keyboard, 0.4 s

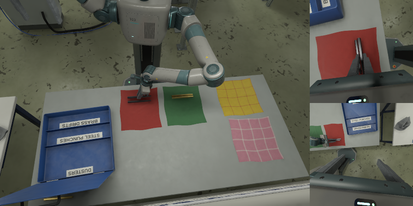R -442 555 665, 0 100 0, -99 0 11, 128. L -65 1112 615, -27 96 -3, -10 0 100, 15. Base. Camera 2045, 3 89 45, 100 -4 0

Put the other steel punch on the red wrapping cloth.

L> a1 f10 x5
